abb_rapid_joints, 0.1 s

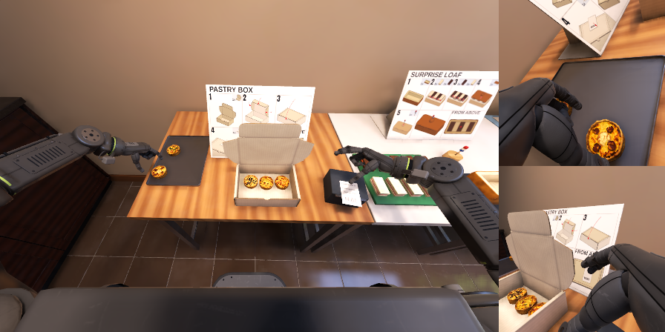R joints -11 59 12 104 121 -55 -15, 442 -300 170, -4 78 -62, 93 25 26, 81, tips 13 -11 103, 20 89 104, 5 90 105, -8 34 56, -18 33 50. L joints 70 69 -87 78 120 -48 -47, 528 381 77, -9 -11 -99, -76 65 0, 46, tips 13 1 105, 13 -80 105, 5 -36 62, -8 -34 56, -18 -33 50. Torso joints 744. Base. Head 0 53. Camera 128 0 586, 61 0 -80, 0 -100 0
T_ROB_R: MoveAbsJ [-11.3,59.4,11.6,104.3,121.2,-54.5,-15.3], vmax, fine, tool0;
T_ROB_R: g_MoveTo 80.6;
T_ROB_R: Set_thumb [12.6,-10.5,103.2];
T_ROB_R: Set_index [19.7,89.0,104.3];
T_ROB_R: Set_middle [5.5,89.6,105.3];
T_ROB_R: Set_ring [-8.2,33.6,55.6];
T_ROB_R: Set_little [-18.1,33.1,50.2];
T_ROB_L: MoveAbsJ [69.6,69.2,-87.0,77.6,120.5,-48.2,-47.0], vmax, fine, tool0;
T_ROB_L: g_MoveTo 46.4;
T_ROB_L: Set_thumb [12.6,1.0,104.5];
T_ROB_L: Set_index [12.7,-79.5,105.5];
T_ROB_L: Set_middle [5.3,-36.4,62.3];
T_ROB_L: Set_ring [-8.5,-33.7,55.6];
T_ROB_L: Set_little [-17.6,-33.1,50.1];
Set_torso [744.2];
Set_base [0.0,0.0,0.0];
Set_head [0.0,52.6];

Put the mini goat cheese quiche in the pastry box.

T_ROB_R: Set_thumb [12.5,-10.3,103.3];
T_ROB_R: Set_ring [-7.8,33.3,56.0];
T_ROB_R: Set_little [-17.9,33.2,50.1];
T_ROB_L: MoveAbsJ [69.4,69.1,-86.7,76.8,120.8,-48.6,-48.0], vmax, fine, tool0;
T_ROB_L: g_MoveTo 46.3;
T_ROB_L: Set_thumb [12.6,0.2,104.5];
T_ROB_L: Set_index [12.8,-79.6,105.5];
T_ROB_L: Set_middle [5.3,-36.5,62.2];
T_ROB_L: Set_ring [-8.8,-33.8,54.7];
T_ROB_L: Set_little [-17.7,-33.1,49.9];
Set_base [0.0,0.1,0.0];
